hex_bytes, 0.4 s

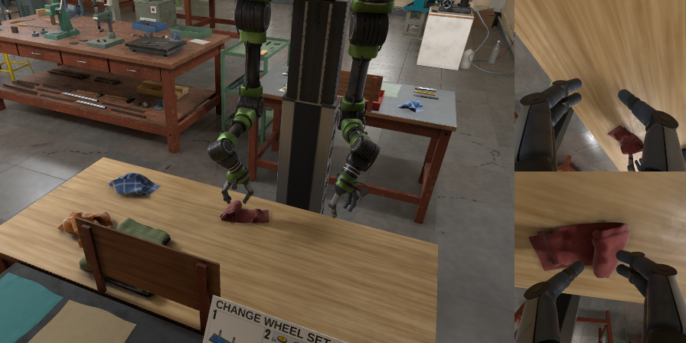R -53 954 1309, -4 100 0, -100 -4 6, 46, tips 0 -32 145, 12 31 147, -12 31 147. L 327 859 1132, 0 100 0, -78 0 -62, 52, tips 0 35 145, 12 -34 146, -12 -35 146. Base. Camera 1832, 2 53 85, 100 -3 0

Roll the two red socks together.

7FB8917A08617FF803A3B800800800800800800800800800800800800800800800963800800800800800800800800800800800800
